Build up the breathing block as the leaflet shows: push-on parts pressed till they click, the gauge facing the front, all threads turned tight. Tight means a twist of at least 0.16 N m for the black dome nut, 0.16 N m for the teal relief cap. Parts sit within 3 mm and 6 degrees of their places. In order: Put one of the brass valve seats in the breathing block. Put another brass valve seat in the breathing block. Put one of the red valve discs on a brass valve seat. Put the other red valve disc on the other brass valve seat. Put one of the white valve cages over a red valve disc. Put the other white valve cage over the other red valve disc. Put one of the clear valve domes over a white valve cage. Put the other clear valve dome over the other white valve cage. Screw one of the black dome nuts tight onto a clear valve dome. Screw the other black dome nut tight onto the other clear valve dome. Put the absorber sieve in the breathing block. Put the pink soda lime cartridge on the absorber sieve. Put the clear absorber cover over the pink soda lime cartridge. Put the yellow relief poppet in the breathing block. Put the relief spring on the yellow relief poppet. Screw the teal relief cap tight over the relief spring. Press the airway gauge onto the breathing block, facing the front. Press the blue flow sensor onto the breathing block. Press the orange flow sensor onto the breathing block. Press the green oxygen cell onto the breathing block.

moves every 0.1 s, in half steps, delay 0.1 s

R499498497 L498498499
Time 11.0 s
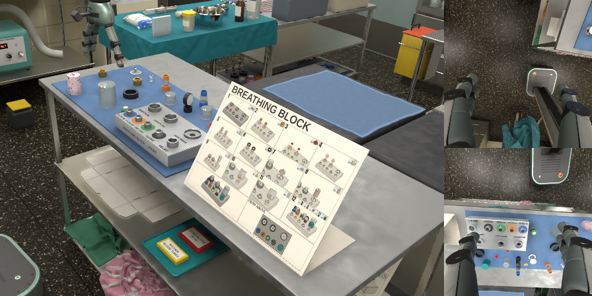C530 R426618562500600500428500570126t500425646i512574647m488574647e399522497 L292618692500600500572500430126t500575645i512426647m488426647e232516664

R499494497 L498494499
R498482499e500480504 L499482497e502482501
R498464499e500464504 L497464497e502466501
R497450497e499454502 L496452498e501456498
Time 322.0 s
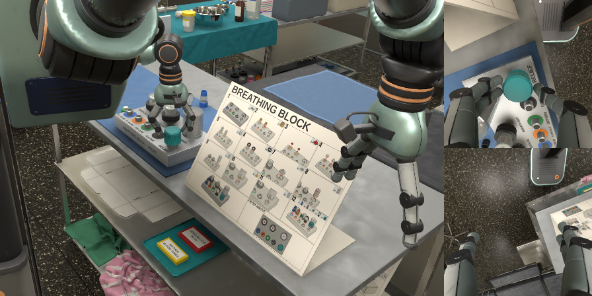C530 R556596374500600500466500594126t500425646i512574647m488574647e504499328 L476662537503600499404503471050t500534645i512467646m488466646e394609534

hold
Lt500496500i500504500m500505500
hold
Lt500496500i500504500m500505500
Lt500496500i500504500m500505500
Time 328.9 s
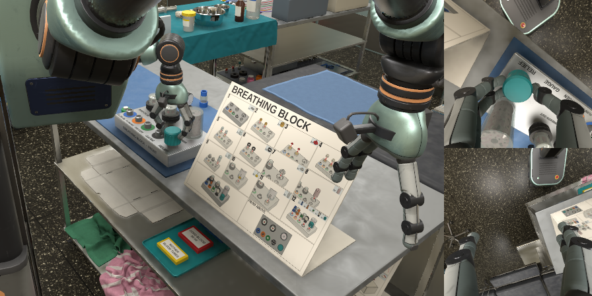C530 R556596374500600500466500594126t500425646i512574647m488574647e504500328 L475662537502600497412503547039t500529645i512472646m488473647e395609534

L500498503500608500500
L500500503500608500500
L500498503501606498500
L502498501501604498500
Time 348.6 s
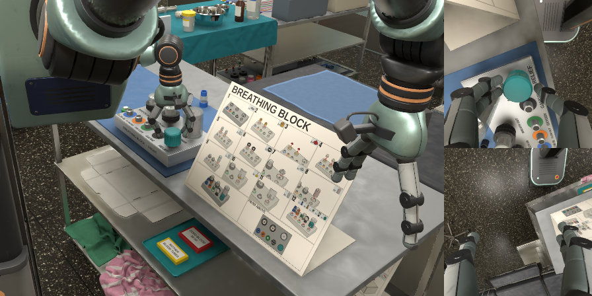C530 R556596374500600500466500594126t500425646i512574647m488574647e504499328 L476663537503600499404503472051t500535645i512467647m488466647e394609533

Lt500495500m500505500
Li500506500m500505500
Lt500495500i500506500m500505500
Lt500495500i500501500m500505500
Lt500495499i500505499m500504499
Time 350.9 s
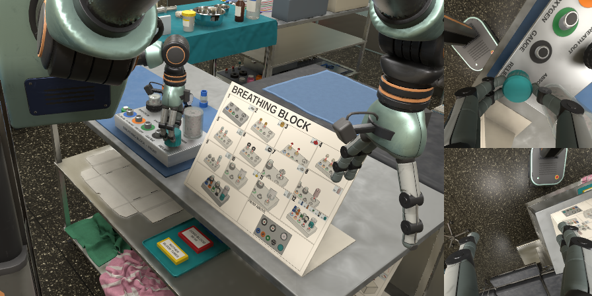C530 R556596374500600500466500594126t500425646i512574647m488574647e504499328 L476663537497600498529503596039t500529645i512473647m488472646e399613530

hold
Lt500488497i500511498m500510498
Lt500496499i500504499m500504499
Lt500501500i500499500m500499500
Lt500502500i500498500m500498500
Lt500503500i500497500m500497500
Lt500504500i500497500m500496500
Lt500504500i500497500m500497500
Lt500505500
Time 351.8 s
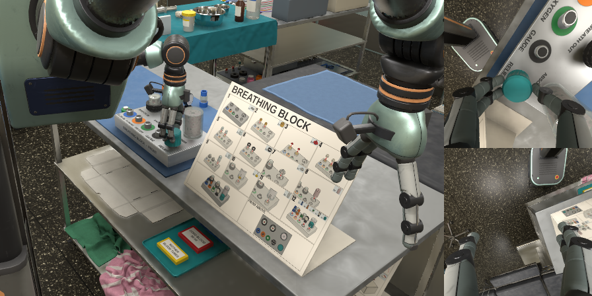C530 R556596374500600500466500594126t500425646i512574647m488574647e504499329 L476663537497600498529503596046t500531645i512469647m488468647e399613530

hold
Lt500505500
L502498501500496500500
L500498503500468500500
L499498502500436500500
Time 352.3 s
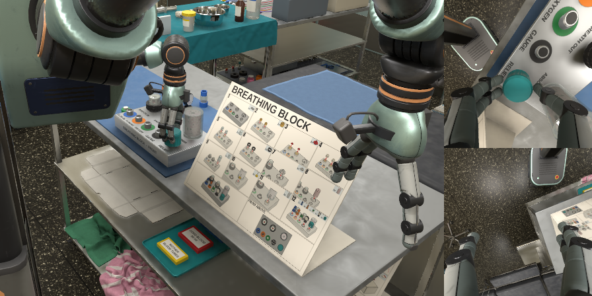C530 R556596374500600500466500594126t500425646i512574647m488574647e504499329 L476663537498600498520502598052t500536645i512468647m488467647e399613530

L496498499500412500500t500499500i500499500
L494498498498400499500t500498500
L494498498498396499500
L496498499500394500500
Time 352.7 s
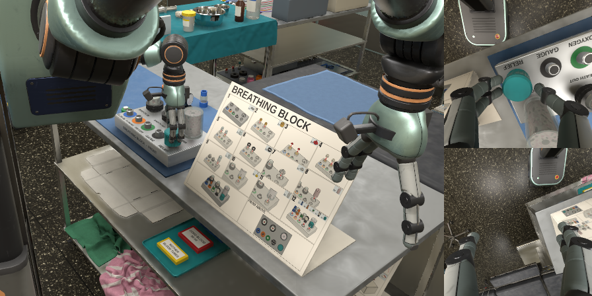C530 R556596374500600500466500594126t500425646i512574647m488574647e504500328 L476663537500600497452503588051t500535645i512467647m488467647e397610533

L498500499500396500500
L498500499500394500500
L497498498498392499500
L497498498498394499500
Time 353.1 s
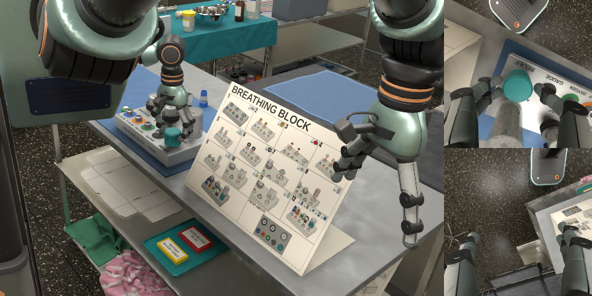C530 R557596374500600500466500594126t500425646i512574647m488574647e504499328 L476663537502600497404503529051t500535645i512467647m488467647e395609534

L497498498500404500500
L497498498500414500500
L498498499500448500500
L498500499500482500500
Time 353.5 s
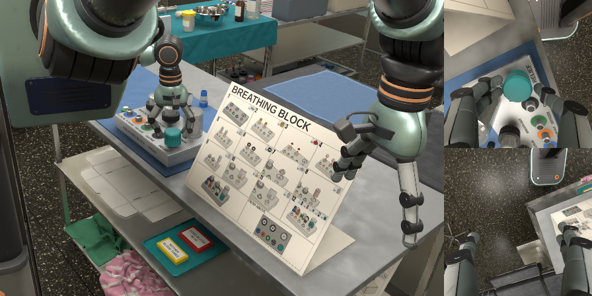C530 R556596374500600500466500594126t500425646i512574647m488574647e504499328 L475663537504600499404503473051t500535645i512467647m488467647e394609533

hold
hold
Lt500496500i500505500m500504500
L497498500t500495500m500505500
Li500505500m500505500
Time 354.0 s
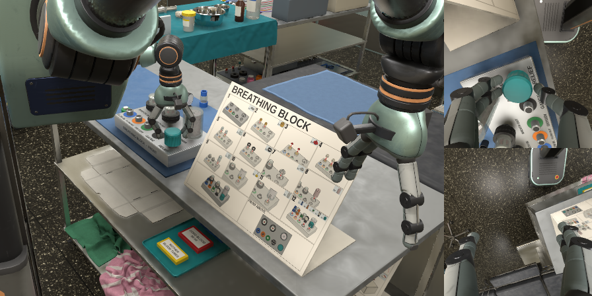C530 R556596374500600500466500594126t500425646i512574647m488574647e504499328 L476663536503600499404503472048t500533645i512469647m488468647e394609533

Lt500496500i500506500m500505500
Lt500495500i500506500m500500499
Lt500497499i500503499m500503499
Lt500491498i500507498m500507498
Lt500485496i500511497m500513498
L497498500500504500500t500484495i500513496m500513497
L497498500500532500500t500484495i500514496m500514497
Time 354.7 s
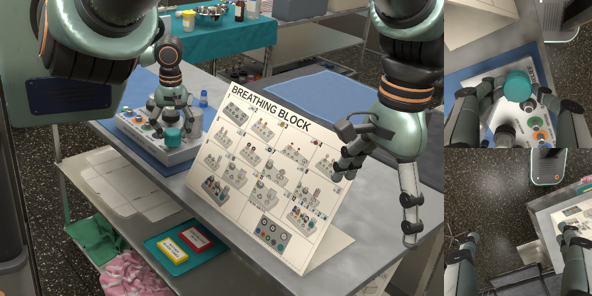C530 R556596374500600500466500594126t500425646i512574647m488574647e504500328 L476663537503600499404503472040t500529645i512473647m488471646e394609533

L497498500500564500500t500484495
L499498502500588500500
L499498502500600500500
L499498502500606500500
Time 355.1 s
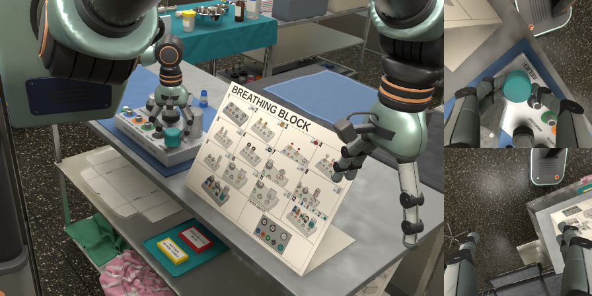C530 R556596374500600500466500594126t500425646i512574647m488574647e504500328 L475663537502600497402503521039t500529645i512473647m488472646e395609533

L500498503500606500500
L500498503500606500500
L500498503501604498500
L502498501501604498500
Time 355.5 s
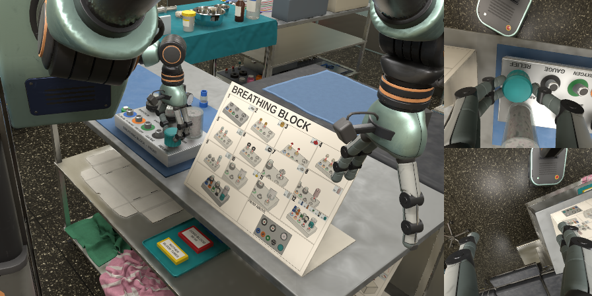C530 R556596374500600500466500594126t500425646i512574647m488574647e504499328 L476663537500600496445503583039t500529645i512473647m488472646e397611533

L502498501500604500500
L502498501500600500500
L502498501500586500500
L502498501500552500500
